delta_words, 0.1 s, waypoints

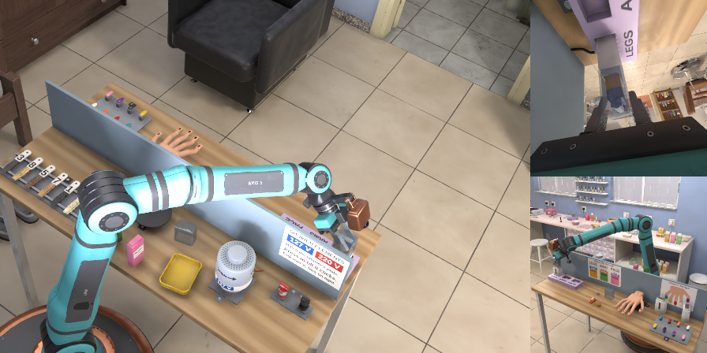R 418 1443 1048, 58 73 -37, 53 0 85, 36. Base. Camera 1583, 10 75 66, 99 -13 0

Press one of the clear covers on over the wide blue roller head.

R down 5 tipaway 0 open 15 B500501500
